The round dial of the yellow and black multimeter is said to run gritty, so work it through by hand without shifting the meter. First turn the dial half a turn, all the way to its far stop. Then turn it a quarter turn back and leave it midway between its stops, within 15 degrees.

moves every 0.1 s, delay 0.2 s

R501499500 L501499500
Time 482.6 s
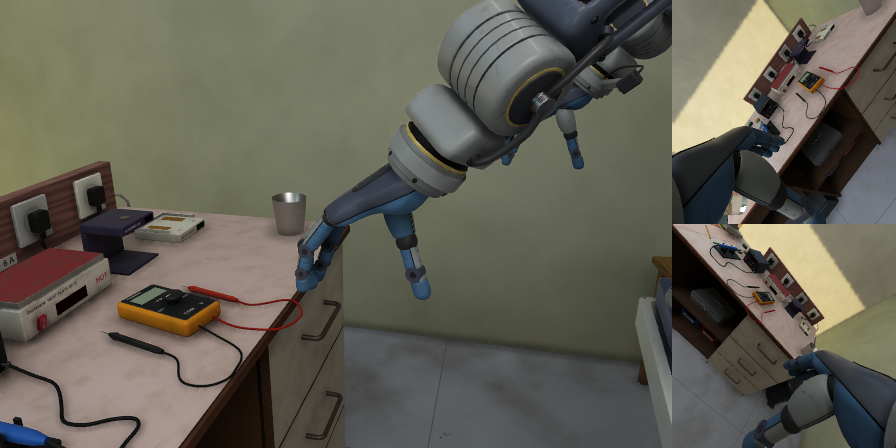C520 R576549459500600500406500535081t513490603i518589604m503590605r489590602e658468406 L507554368500600500594500465081t513510603i518411604m503411605r489410602e599463357

hold
Li501500500r500509501
Lm501500500r500536496
Li502500500m502500500r502553473
Lr502543457
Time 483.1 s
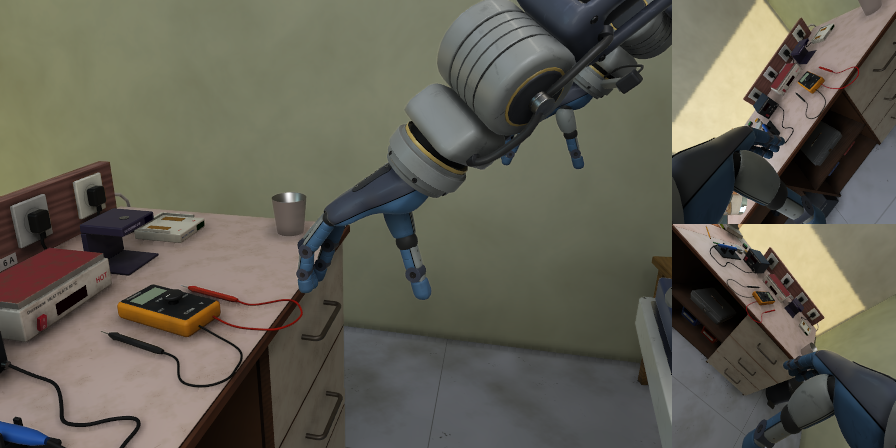C520 R576549460500600500406500535081t513490603i518589604m503590605r489590602e658468406 L507554368500600500594500465081t513510603i518411604m503411605r489416603e599463357

Lr502520463
hold
Lr500501494
Rt500501500i500499500m500499500r500499500 Lt500499500i500501500m500501500r500499495
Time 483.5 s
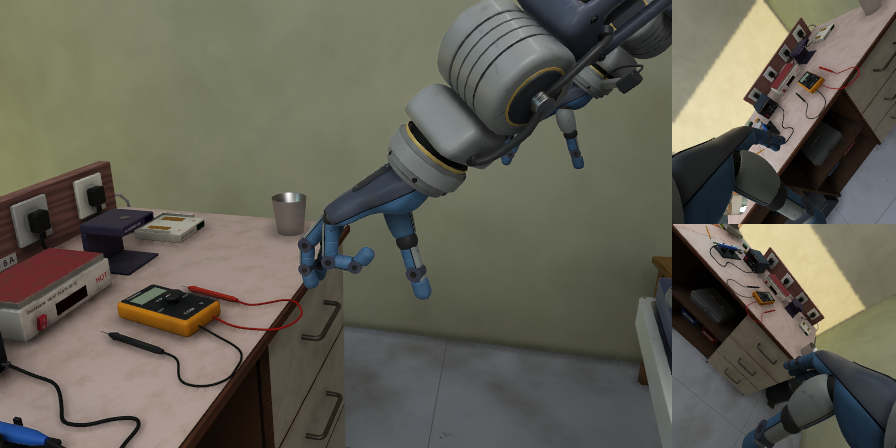C520 R576549460500600500406500535081t513490603i518589604m503590605r489590602e658468406 L507554368500600500594500465081t513510603i520411604m505411605r491467562e599463357

R500500500t500512501i500488501m500488500r500488500 L500500500500499500500t500488501i500515501m500512500
R498500500t500512501i500486501 L499500501501498500500t500488501
R494501500t500514500i500487500m500488500r500489500 L497500504501496500500t500486501i500512500m500512500
R489502500t500512500i500489500m500488500r500489500 L495501507501494501500t500493500i500504500m500510500
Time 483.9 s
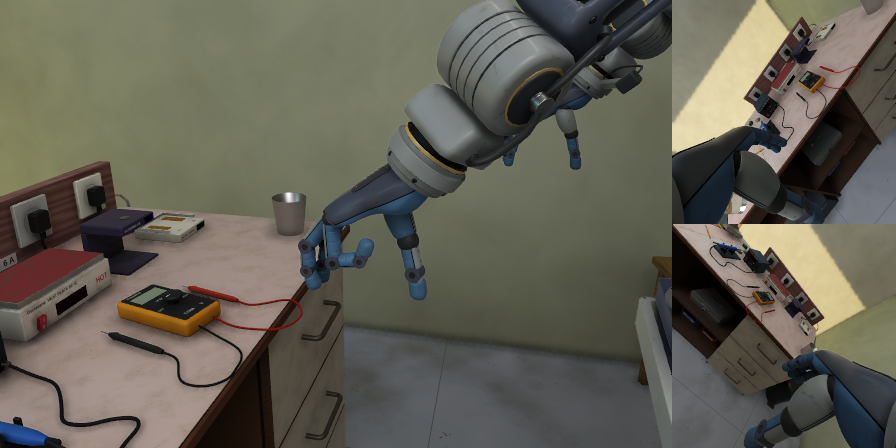C520 R576550460500600500406500535073t513496604i518581605m503583605r489583602e658468406 L507554368500600500594500466073t513504604i520420606m505417605r491466556e598463357

R484503501t500513500i500488500m500488500r500488500 L491502510502493501500t500494500i500504500m500505500
R480504501t500513500i500488500m500488500r500488500 L489503513502493500500t500499500i500501500m500501500
R475505501t500511500i500493500m500488500r500488500 L486504516502493500500t500489500i500505500m500503500r500500499
R470506502t501509499i500496499m500497499r500493500 L484505519502493501500t500498500i500501500m500501500r501500500
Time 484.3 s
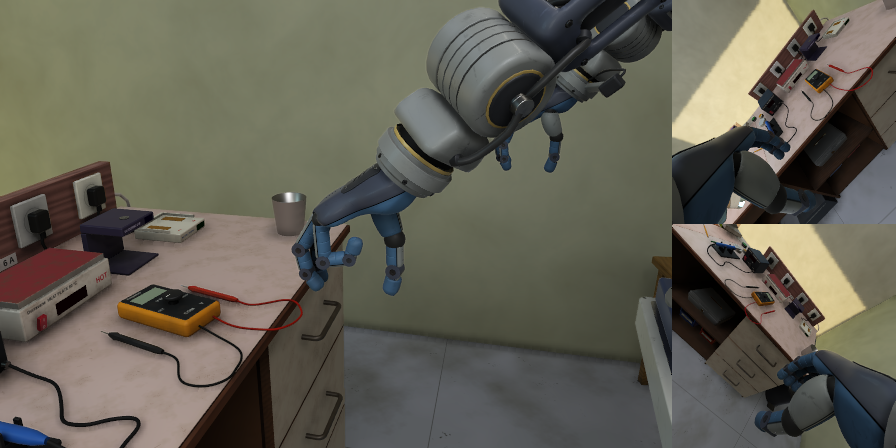C520 R570551460500600500406501535042t513512605i518566605m503568605r490568602e653466409 L504555372500600503597501475053t513494605i520428605m505428605r491466555e596463358

R465508502t500502500i500497500m500496500r500495500 L481506522502493501500t501485499i500508500m500508499r500500499
R461509502t500506498i500494499m500497499 L479508525501493501500t500503500i500499500m500501500r500500501
R457510502500499501500t501518494i500488497m500492498r500499500 L476508528501492501500
R454510501500499502500t500506499i500497499m500498499 L474508530502492501500
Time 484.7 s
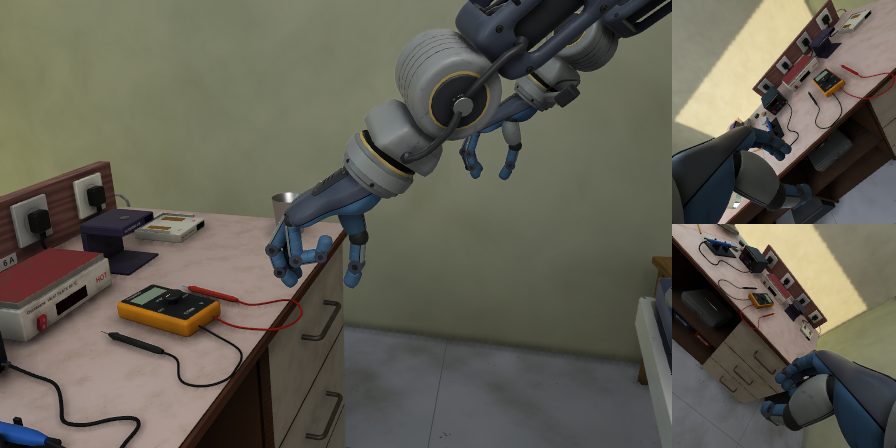C520 R556554461501600500406501535026t513521604i518559605m503560605r490559602e641463417 L496558381499600505599502485039t513484605i520433605m505432605r492466555e589465362

R453511501501498504500t501512496i500494498m500496499 L474509530502492501500i500499500
R453511500502496505500t499489503i500506502m500503501 L474509530502493501500
R463509499501496505500t499489503i500506502 L479507525502494501500
R478505499500498504500 L487505515
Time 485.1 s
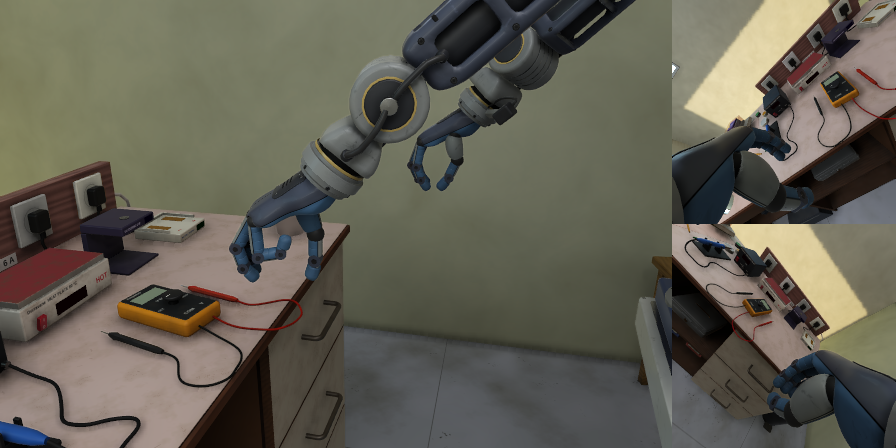C520 R535560462497600500405497533007t514534601i518551603m503555604r490558602e622463426 L484562394497600507600503497048t513491605i520430605m505430605r492466556e579469375

R486501500501498503500m500501501 L493502509500498500500
R487501499501498503500 L494502507500498500500
R488502499500498502500 L494502507501498501500
R489502499500498502500 L494502508501498501500
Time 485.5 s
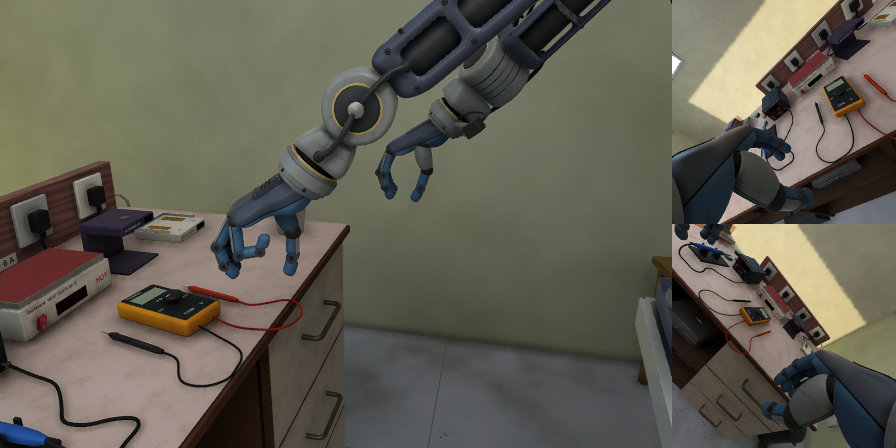C520 R525562462492600502404492528024t512522604i518558605m503558605r490558602e612465432 L478564401496600508600503502048t513491605i520430605m505430605r492466556e574474385

R488504499501498502500e497506527 L494502508501498500500
R485505500501498503500e499510541 L492503509500497500500
R472506499501497505500e493519555 L484506517501495501500
R459508497500495507500 L477509527501494501500
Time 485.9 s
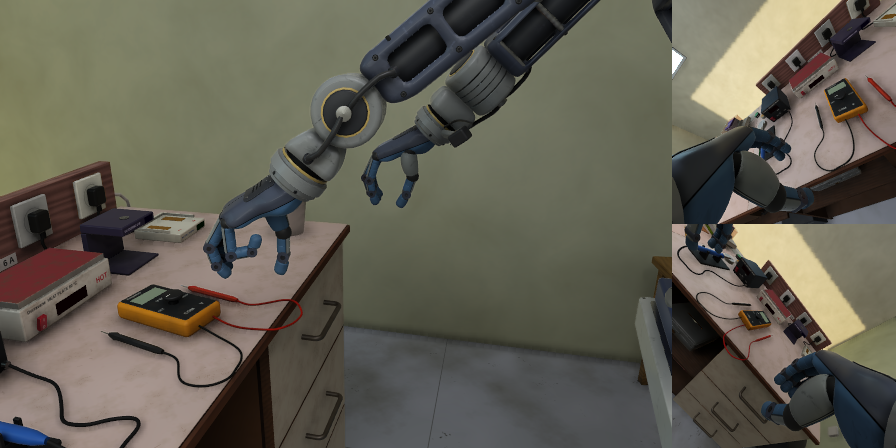C520 R519565462490599502404489526024t512521604i518558605m503558605r490558602e610467440 L475566404496600509600504505048t513491605i520430605m505430605r492466556e572477389

R454511495500494508500 L474511530501493501500
R453513494501494509500 L474511530502493501500
R454515493501494508500 L474512529502493501500
R455515492500494508500e467542532 L474512529502493502500
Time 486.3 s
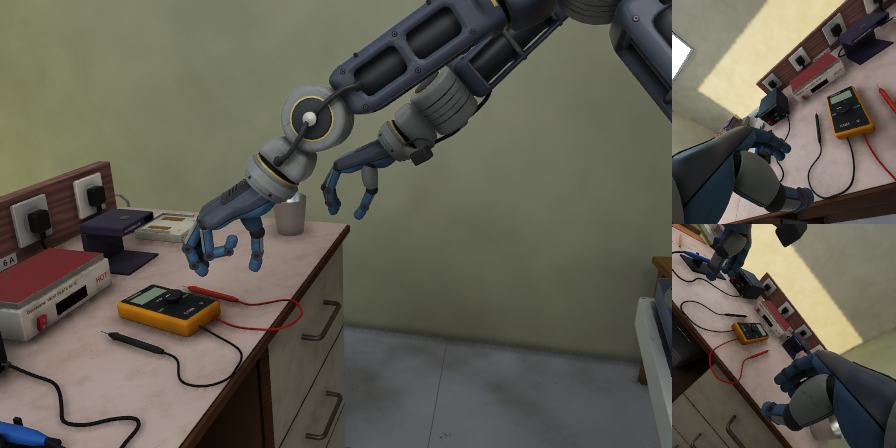C520 R501569461480598502404480519024t512521604i518558605m503558605r490558602e603478462 L465570416494599510599505515048t513491605i520430605m505430605r492466556e566486401

R455516490500494508500e468545528 L474512529501492502500
R456517489500494508500 L474513529501492502500
R459517487500494508500 L476514528502493501500
R463516487500494508500 L478512525502493501500
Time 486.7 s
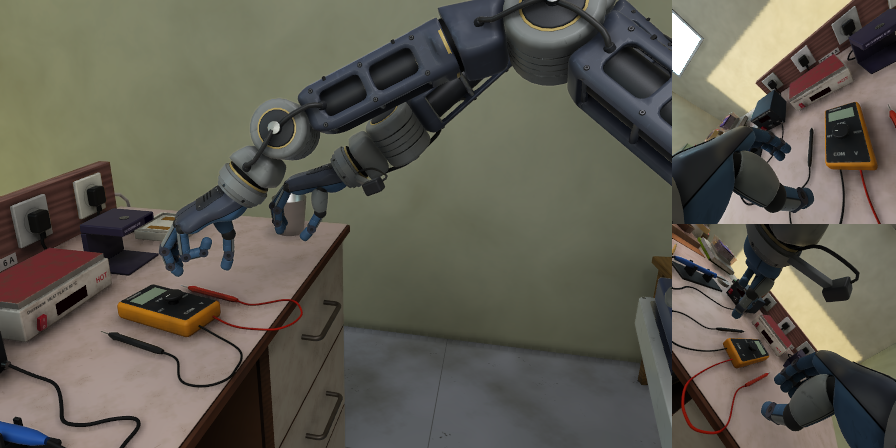C520 R481576458469595500406469510024t512521604i518558605m503558605r490558602e589496476 L453576429491599511596506526048t513491605i520430605m505430605r492466556e560501413

R469515486500494508500 L480512522501493502500
R474513486499494508500 L483511520501493502500
R478512487499494508500 L486510516502493502500
R482510488499495508500 L488508513502493502500
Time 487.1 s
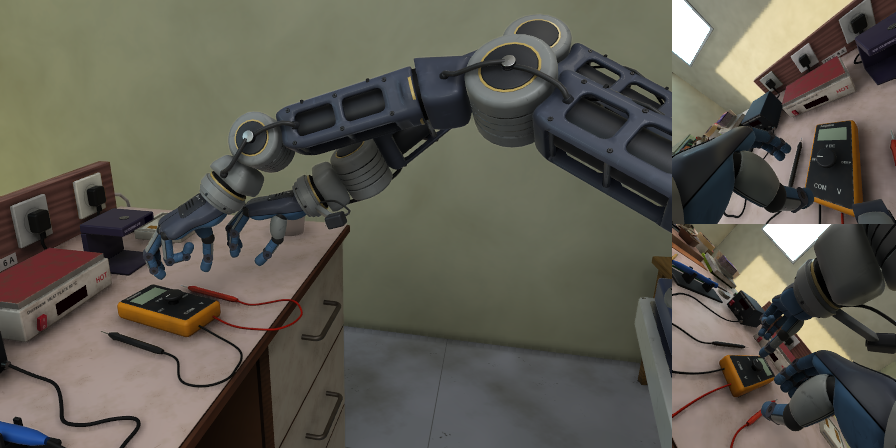C520 R465583452458591496409458502024t512521604i518558605m503558605r490558602e577514481 L444582440488599512593507536048t513491605i520430605m505430605r492466556e552519420

R487508489499495507500 L491507510501492501500
R491507491499495506500 L494505508501493501500
R494504494499496505500 L497504506501495501500
R497501495 L499502504501497501500
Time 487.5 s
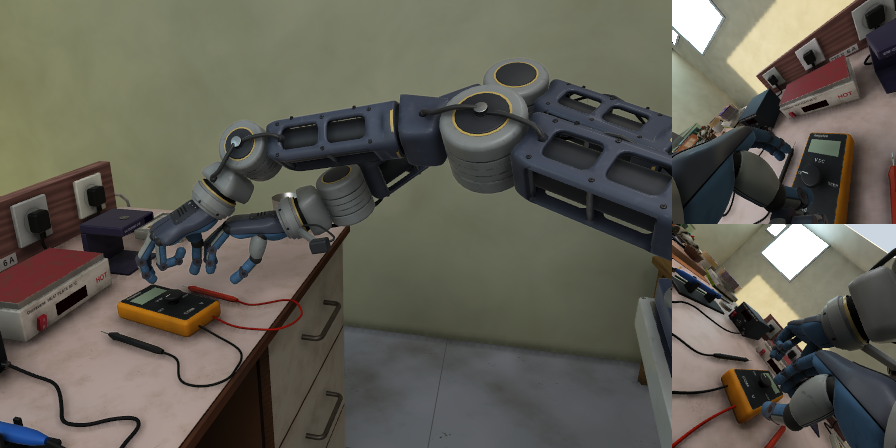C520 R457588448449586492414449495024t512521604i518558605m503557605r490558602e573530485 L438586446485598512588508547048t513490605i520430605m505430605r492466556e546533420

R499499498500499501500m500502500 L500500501500498501500
Rm500502500 L501499499
Rm500501500
hold
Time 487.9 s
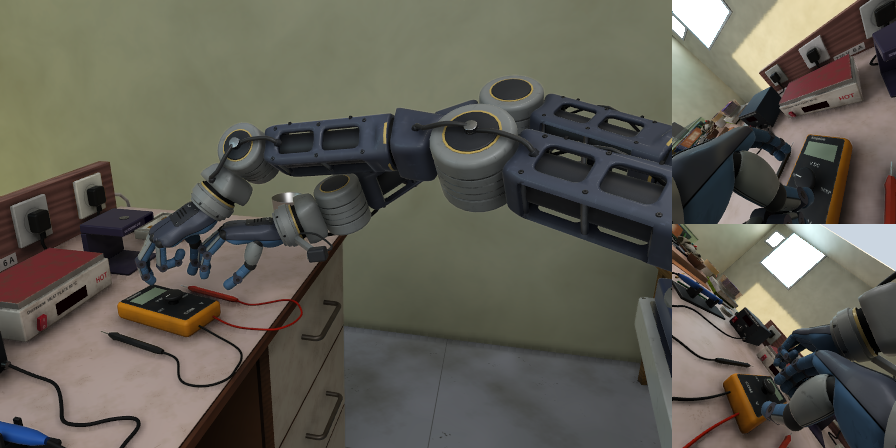C520 R455589446446584489416446493024t512521604i518558605m503558605r490558602e572536486 L438587447483598512586508551048t513491605i520430605m505430605r492466556e543538418

hold
hold
L501498498
R501498499 L501497498t499501499
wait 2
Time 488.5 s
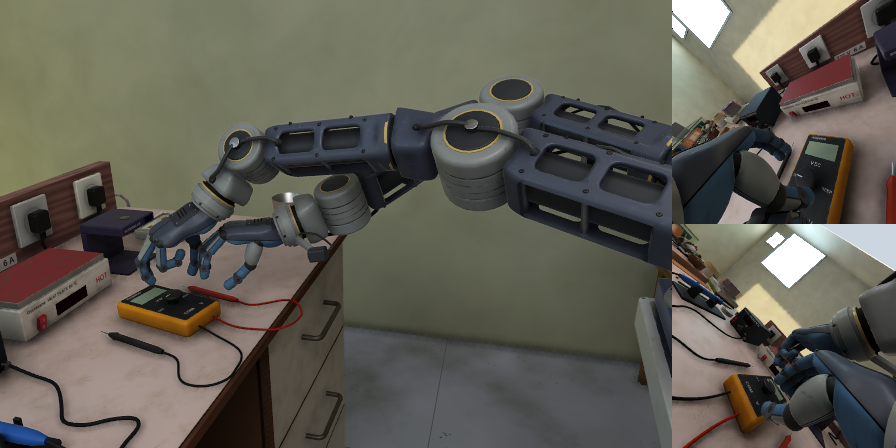C520 R455589446446584489416446493024t512521604i518558605m504558605r490558602e572536487 L438587447483598512586508551048t513491605i520430605m505430605r492466556e543538418

R501500500 L501500500
R500507500e499512502 L501505500
R500515500 L501510500
R500520500 L501514500t499500500
R500519500 L500514500501501501500
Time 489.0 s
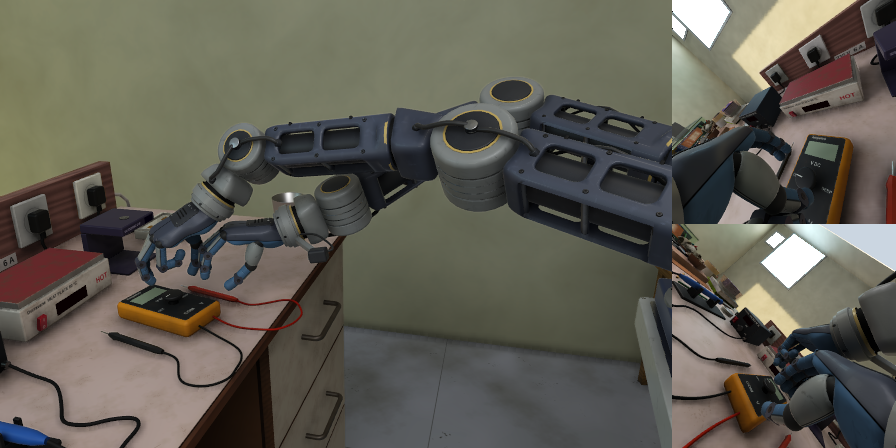C520 R456590446446584489416446493024t512521604i518558605m504558605r490558602e572538487 L438588447483598512586508551049t513491604i520430605m505430605r492466556e543538418

R500517499 L500513500t499500501
R501513499 L501511500t500500501
R501508499 L501508499
R501506500500501500500m500499500 L501504499
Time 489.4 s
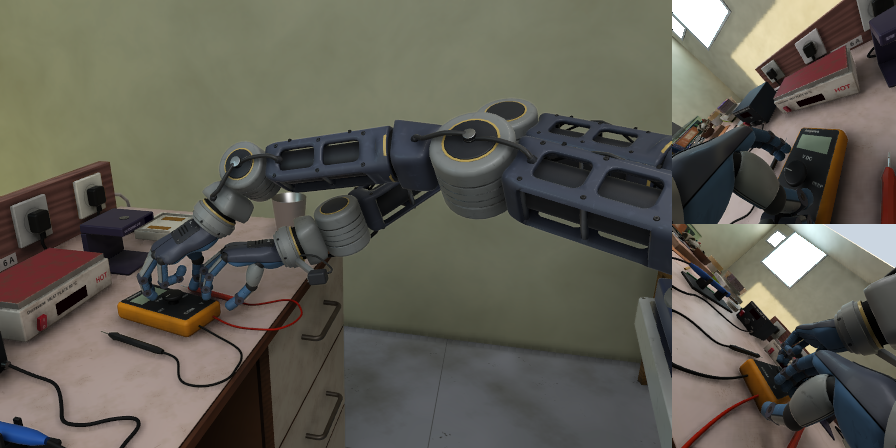C520 R455599446447584489416446493024t512521604i518558605m503558605r490558602e571546488 L437594447483598513586509550049t512491604i520430605m505430605r492466556e543541419

R501506500
hold
Rm500497501
hold
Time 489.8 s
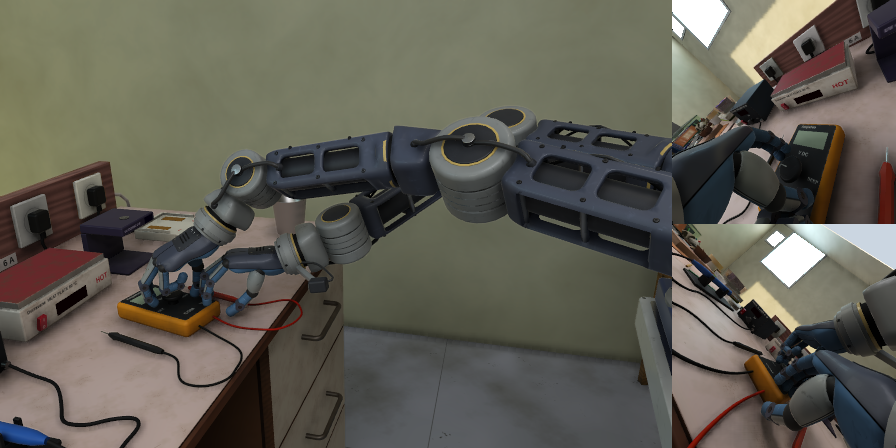C520 R455600446446583490417445494025t512521604i518558605m504560605r490558602e571549488 L437596447483598513586509550049t512491605i520430605m505430605r492466556e543542419

Rm500496501 Lt501496500i500505500m500505500
R501506500 L501500499
R501507500m500495501 L500498499t500496500i500505500m500505500
R501508499 Lt500495500i500505500m500505500
R501509499m499494501 Lt500496500i500505500m500505500
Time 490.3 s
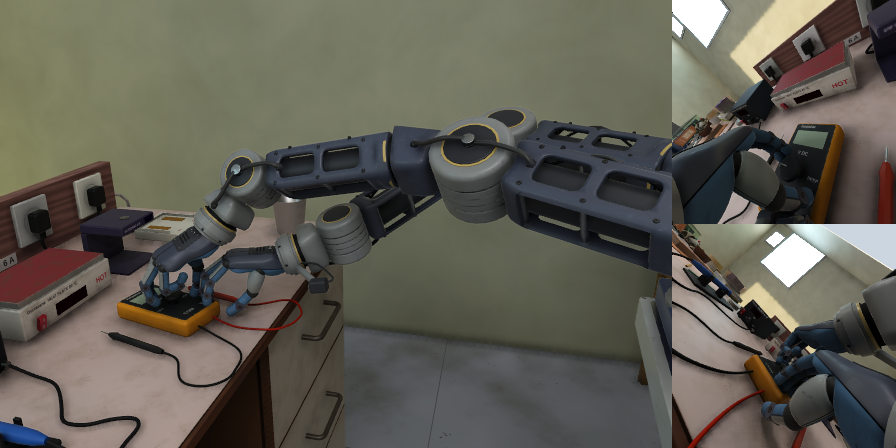C520 R455600446445583490417444494026t512521604i518558605m504560605r490558602e572549488 L438596447483598513586508550044t513490605i520434605m505434605r492466556e543542419

Lt500496500i500505500m500505500
Lt500495500i500506500m500505500
R501509500m500493500 Lt500495500i500501500m500500499
Lt500495500
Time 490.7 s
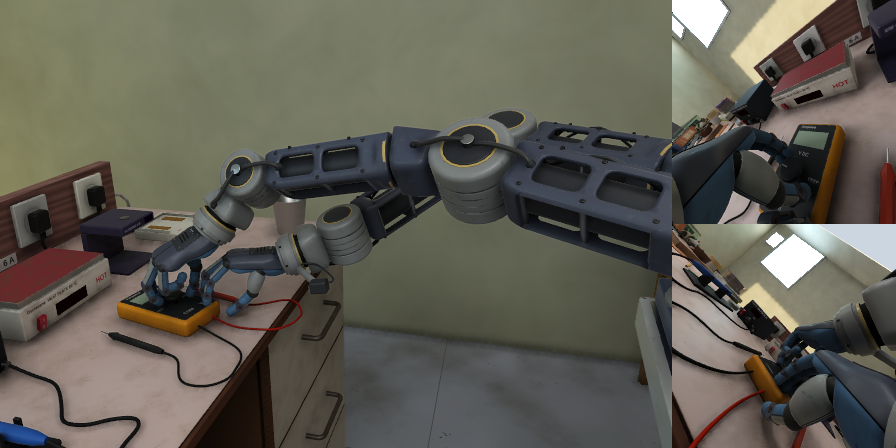C520 R455600446445583490417444493026t512521604i518558605m503560606r490558602e572549488 L437596447483598513586509550034t513485605i520439606m505439606r492466556e543542419

Rm500492500 Lt500495500m500499500
Lt500494499
Lt500499499i500502499
Rm500491499 Lt500493498i499506499m500504499r500500499
L501498500499501500500t501486496i499509498m500508497r500500497
L501498500498507499500t502481494i499511497m500509496
